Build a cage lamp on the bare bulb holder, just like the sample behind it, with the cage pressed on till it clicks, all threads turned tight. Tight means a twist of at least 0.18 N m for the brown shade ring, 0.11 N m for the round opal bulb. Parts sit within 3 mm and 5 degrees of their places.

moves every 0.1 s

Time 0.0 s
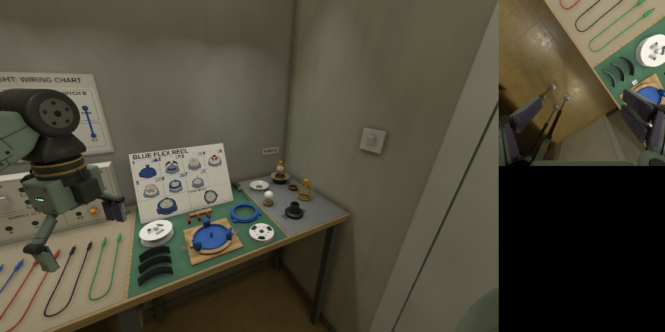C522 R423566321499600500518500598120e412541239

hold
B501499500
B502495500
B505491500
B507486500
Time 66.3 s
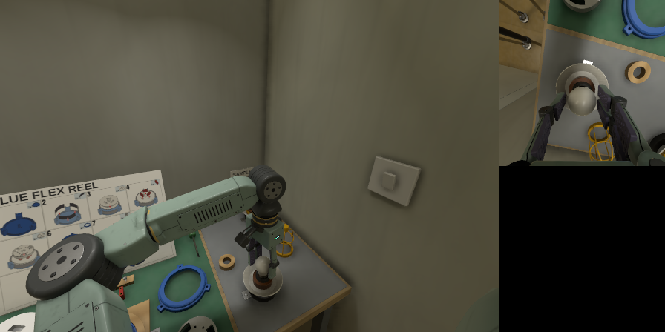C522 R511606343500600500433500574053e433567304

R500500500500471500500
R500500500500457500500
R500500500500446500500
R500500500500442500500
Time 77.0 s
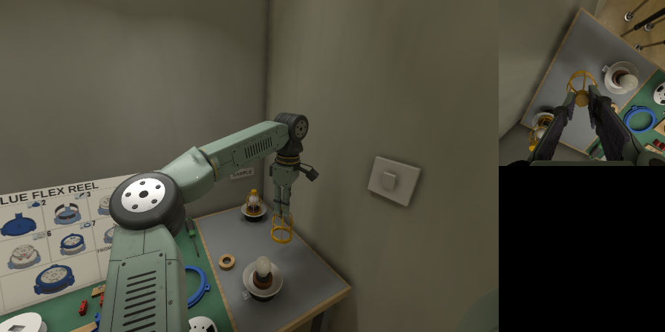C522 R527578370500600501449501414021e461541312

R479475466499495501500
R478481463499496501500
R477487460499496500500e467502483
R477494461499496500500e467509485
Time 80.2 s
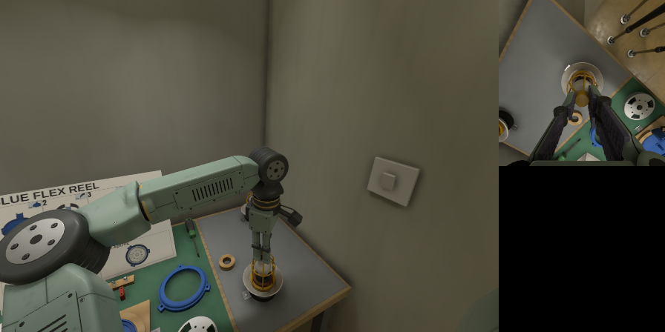C522 R512595344500600501459501409022e434551300

R500515500
R500515500
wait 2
R500509500
R500504500
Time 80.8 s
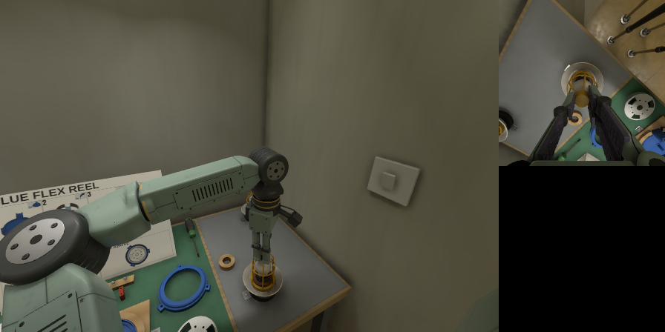C522 R512595344500600501459501409021e434551300

R500501500
R500498500
R500497500
hold
hold
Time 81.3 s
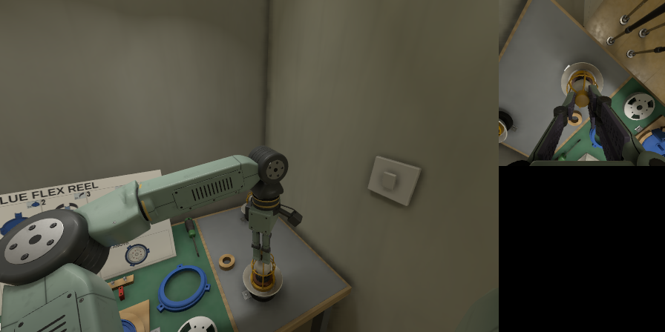C522 R512595343500600500459500409021e434550299

R500498500500500500524
hold
R500495500
R500490500500499500522
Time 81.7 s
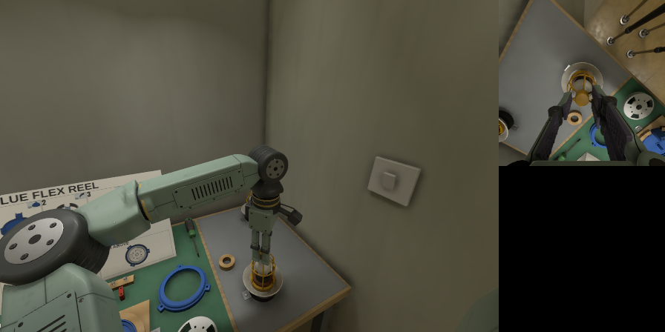C522 R512594343500600500459501409038e434550299

R500483499505491499500
R500478498510481497513
R499478494514474494500e486496483
R498480491516470492512e482500480
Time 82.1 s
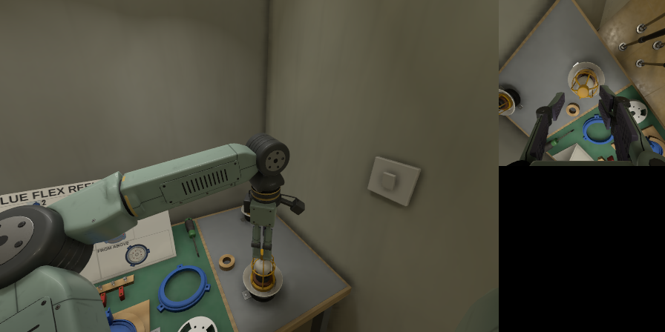C522 R511585342503599514482514403059e431546294

R497483489516469489500e481506481
R497484488516469488512e481506481
R498486487516471486500e482501476
R498487487514473485509e484496473
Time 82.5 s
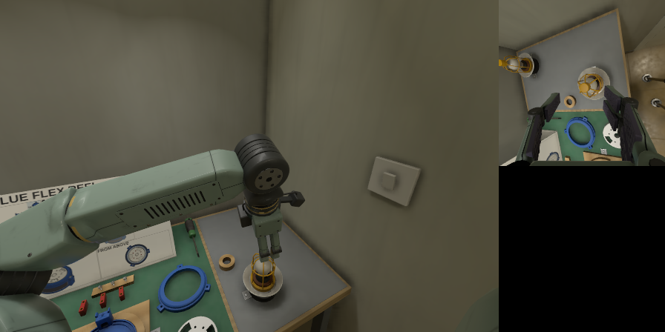C522 R510578337508591541531537412075e423547284

R497489488511478486500
R498492491509483488500
R499496495505490492500
R500498497502496496500
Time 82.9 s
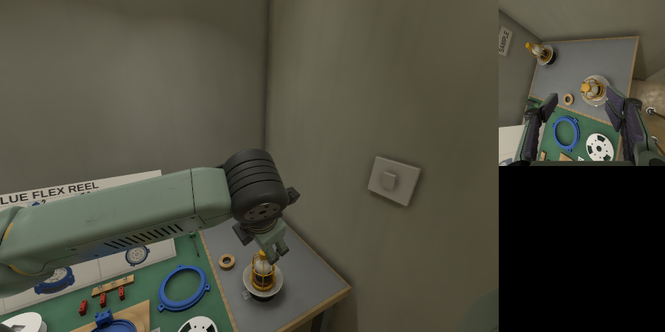C522 R510574333510583556559540430079e419546276

R500499499
R500500500500500500500
hold
hold
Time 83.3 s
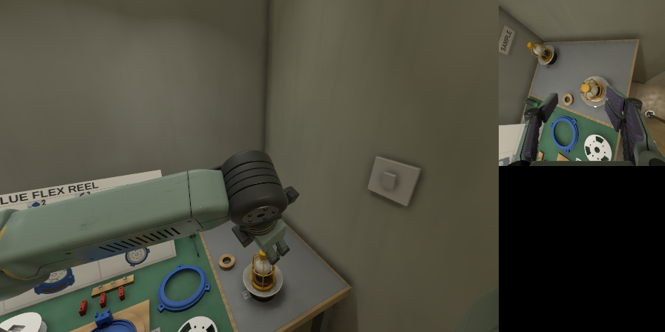C522 R510574333511582556560540431079e418546275

hold
hold
hold
hold
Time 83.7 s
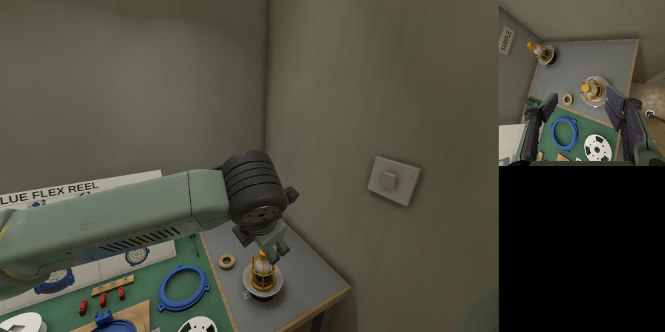C522 R510574333511582556560540431079e418546275

done
